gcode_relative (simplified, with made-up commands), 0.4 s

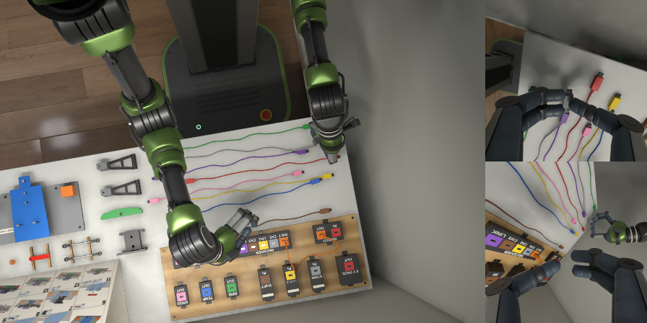R 525 -6 155, -27 69 -68, -71 33 62, 14, tips 0 -16 130, 12 15 131, -12 15 130. L 346 222 28, 3 -2 -100, 98 20 2, 4, tips 0 12 128, 12 -9 130, -12 -10 129. Base. Camera 461 -22 1401, -7 2 -100, 18 98 0

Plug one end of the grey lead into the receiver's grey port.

T1 G91 G1 X-1.8 Y13.2 Z-3.9 A4.3 B8.4 C-6.4 S13.9
T2 G91 G1 X37.1 Y-33.9 Z48.8 A-8.4 B-9.5 C8.8 S0.5
T2 M100 (thumb) 0.0 -1.3 0.0
T2 M100 (index) 0.0 1.3 -0.1
T2 M100 (middle) 0.0 1.3 -0.2
